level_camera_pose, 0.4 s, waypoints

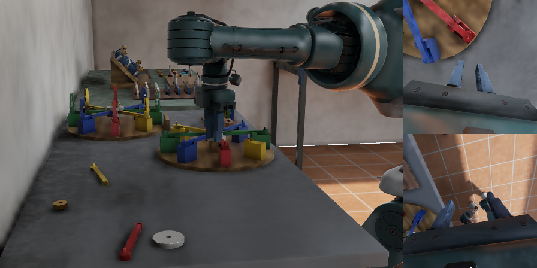R 370 249 1713, 0 100 1, 99 0 17, 69. L 33 321 1268, 0 100 1, 57 1 -82, 26. Base. Camera 427, 0 24 97, 100 0 0
R592562678500600501599500517069 L508580567500600501557501418026 B500500500

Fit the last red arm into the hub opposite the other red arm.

L494580532500600500579500439026
